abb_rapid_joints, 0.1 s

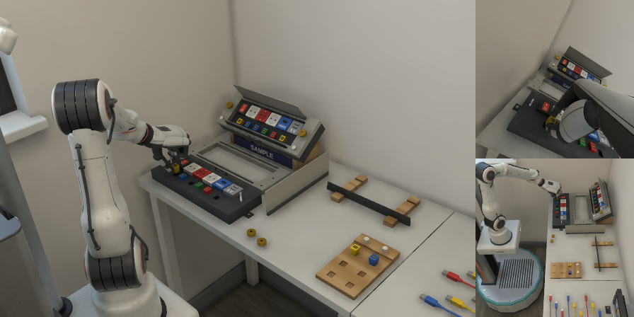R joints -51 2 126 -76 43 94, 485 350 78, 16 10 -98, 99 -6 16, 4, tips 21 48 177, 23 84 179, 10 64 89, -14 61 80, -31 60 73. Torso joints 385. Base. Camera -303 -835 929, 57 64 -52, 71 -70 -8
MoveAbsJ [-51.2,1.5,125.6,-75.6,42.7,94.3], vmax, fine, tool0;
g_MoveTo 4.2;
Set_thumb [21.4,48.5,176.9];
Set_index [22.6,83.8,178.5];
Set_middle [9.6,64.1,88.9];
Set_ring [-14.2,60.8,79.7];
Set_little [-31.1,59.6,72.5];
Set_torso [385.4];
Set_base [0.0,0.0,0.0];

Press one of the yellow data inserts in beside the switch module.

MoveAbsJ [-52.2,0.5,131.1,-89.0,40.9,113.5], vmax, fine, tool0;
g_MoveTo 0.0;
Set_thumb [23.3,66.1,171.8];
Set_index [25.3,65.9,172.5];
Set_middle [9.5,63.4,89.4];
Set_ring [-14.7,60.9,79.6];
Set_little [-30.3,59.2,73.0];
Set_base [0.0,-0.1,0.0];
